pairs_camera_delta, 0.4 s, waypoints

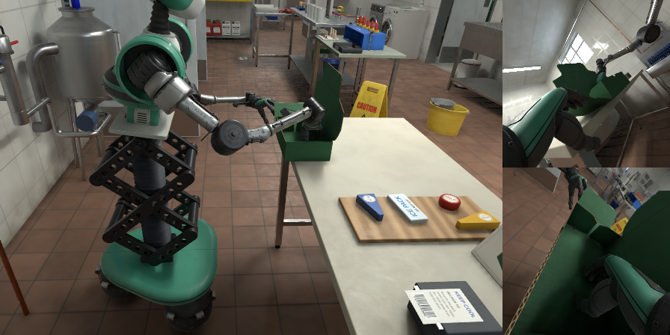R 211 -79 1394, -2 87 49, 15 -48 86, 44, tips 16 20 124, 21 80 125, 4 77 125, -13 80 122, -28 81 109. L 93 -228 1663, 41 85 -33, -32 47 82, 72, tips 15 -5 125, 21 -91 126, 4 -92 125, -13 -95 122, -27 -94 107. Base. Camera 1402, 3 -87 -49

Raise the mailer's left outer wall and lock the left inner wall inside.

R: position x=-1 y=+17 z=+4 rotation rx=-1.8 ry=-0.4 rz=+0.6 grip=+3 thumb thumb_x=+0 thumb_y=-3 thumb_z=+0 index index_x=+0 index_y=-2 index_z=+0 middle middle_x=+0 middle_y=+0 middle_z=+0 ring ring_x=+0 ring_y=+0 ring_z=+0 little little_x=+0 little_y=+0 little_z=+0 | L: position x=+11 y=-25 z=-26 rotation rx=+7.2 ry=+12.2 rz=+11.2 grip=-6 thumb thumb_x=+0 thumb_y=-2 thumb_z=-1 index index_x=+0 index_y=+3 index_z=-1 middle middle_x=+0 middle_y=+4 middle_z=+0 ring ring_x=+0 ring_y=+6 ring_z=+0 little little_x=+0 little_y=+3 little_z=+1 | base forward=+0 left=+0 turn_left=+0.0
